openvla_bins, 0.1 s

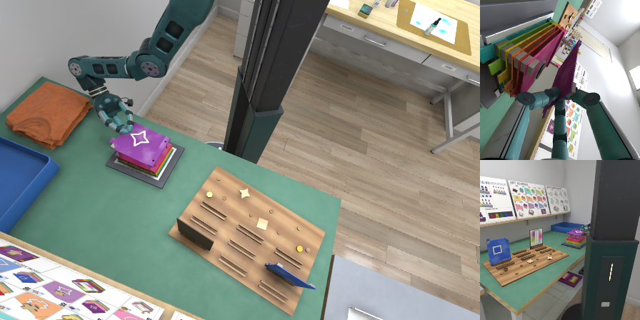R -382 -101 824, 64 76 -16, 24 -39 -89, 0, tips 0 -9 152, 6 3 151, -6 3 151. Base. Camera 863, 15 -43 -89

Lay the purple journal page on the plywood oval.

128 129 130 129 129 127 53 128 128 128 128 128 128 128 128 128 128 128 128
